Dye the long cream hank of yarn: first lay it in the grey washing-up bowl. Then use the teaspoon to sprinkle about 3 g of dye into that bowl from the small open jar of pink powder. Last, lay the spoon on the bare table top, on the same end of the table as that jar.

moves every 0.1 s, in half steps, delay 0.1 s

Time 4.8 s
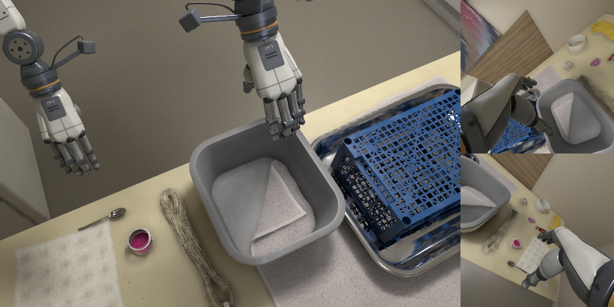C560 R419669351500600499543499410096t515488623i521606624m504606625r487607622l472604602e381570408 L511635349500600500457500591096t515512623i521394624m504394625r487393622l472396602e538617420

hold
Rm500498500
Ri498500500m500481499r500489501l500498501
Ri496500500m500456485r500458494l502476507
Ri495500500m502444462r502436467l506446496
Rm502458456r503448447l507438468
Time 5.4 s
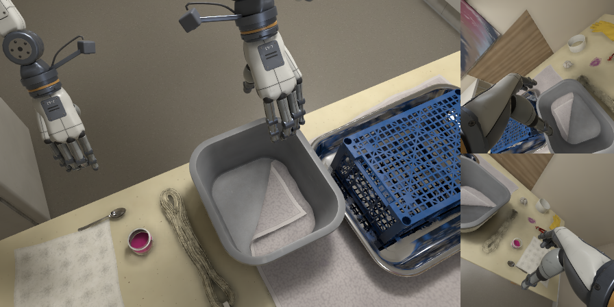C560 R419669351500600499543499410086t515488623i518605624m504573618r487578620l473590608e381570408 L511635349500600500457500591096t515512623i521394624m504394625r487393622l472396602e538617420

Ri498500500m502482468r502476456l504462454
Rl502488462
Rm500499494l500500484
Rt500501500i500499500m500500496r500501495l501500494
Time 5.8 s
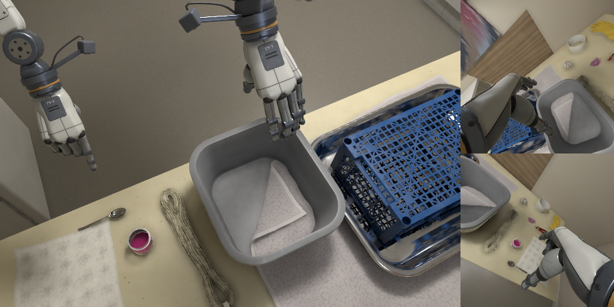C560 R419668351500600499543499410072t515488623i516605624m506544578r490540571l478539563e381570408 L511635349500600500457500591096t515512623i521394624m504394625r487393622l472396602e538617420

R511504505497502502500t500511501i500489501 L508498509
R528510513491504504500t500514501i500488501m500500498 L519498521e532496512
R553520522485506506500t500514499i499485495 L537496540e562486523
R578528527477510508500t500511493i500486488 L554494558e582484539
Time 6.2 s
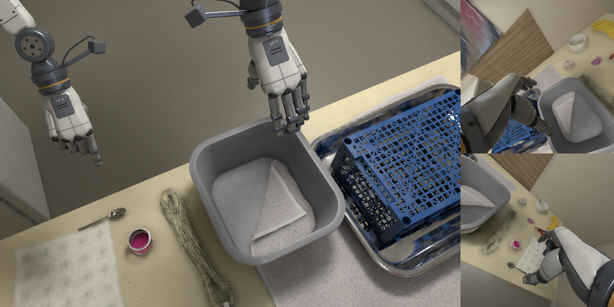C560 R423670353498600495541496409055t515499624i516594625m506544575r490540566l479539559e379574409 L514635352500600500457500591096t515512623i521394624m504394625r487393622l472396602e542617421

R593524519478504507500t500513485i500487483 L563494568e585490551
R592514503487494506500t501511484i500496492 L564494570e574500556
R589510486499482506500t500504491i500497494e515658497 L565492572e566506562
R583500466512468504500t499501498i500499500 L566492573e569492569
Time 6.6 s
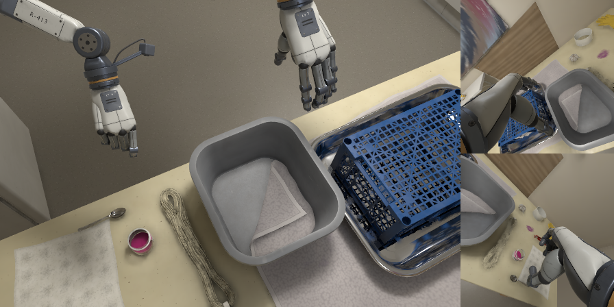C560 R443674354493598483542487410032t516515609i515580610m506544574r490540566l479539559e374604408 L528633367500600499457501590096t515512623i521394624m504394625r487393622l472396602e559615431

R578494452520456501500t499503501i500496499m500500499r500500498l500501499 L570492576e568488579
R566490444521448498500t500501500i500499500m501500500r500500499l500501500 L571492577e561492587
R552488441516446499500t501504499i501497499m500500499r500500499 L570492578e552496591
R536488439509446499500t501505498i501496498m500500497r500500497l500500498 L569492577
